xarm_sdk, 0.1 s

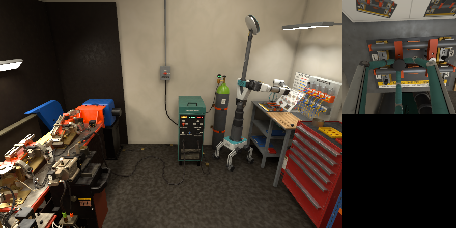R 590 -75 939, 1 1 -100, -88 -48 -1, 31, tips 0 -21 199, 20 10 199, -21 10 199. Base. Camera -2081 -1893 1830, 43 83 -36, 89 -46 0
arm.set_servo_cartesian([589.8, -74.8, 939.1, -179.3, 0.2, -61.3])
arm.set_gripper_position(151)
arm.move_thumb(0.0, -20.5, 198.5)
arm.move_index(20.2, 9.8, 198.9)
arm.move_middle(-20.6, 10.0, 199.1)
base.move(0.0, 0.0, 0.0)

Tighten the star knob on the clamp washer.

arm.set_servo_cartesian([585.9, -77.0, 940.8, -180.0, 0.1, -99.3])
arm.set_gripper_position(180)
arm.move_thumb(0.0, 15.6, 183.4)
arm.move_index(-27.8, -9.2, 174.9)
arm.move_middle(24.9, -14.6, 175.2)
